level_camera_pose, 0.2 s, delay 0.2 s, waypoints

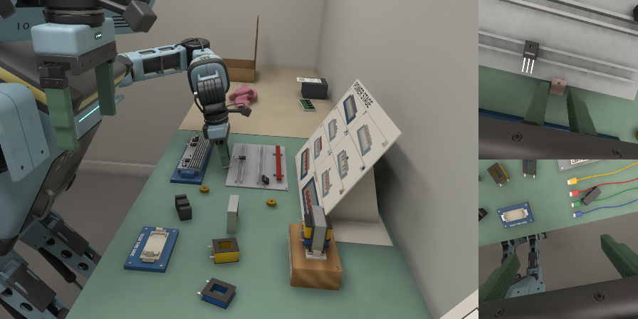R -184 179 463, 0 100 0, -7 0 -100, 110. L -17 494 1015, 22 98 2, -6 4 -100, 25. Base. Camera 523, 2 44 90, 100 -5 0
R454545366500600500493500400110 L496624504522598502494504400025 B500500500

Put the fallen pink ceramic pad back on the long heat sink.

L497626504526597499493501400024
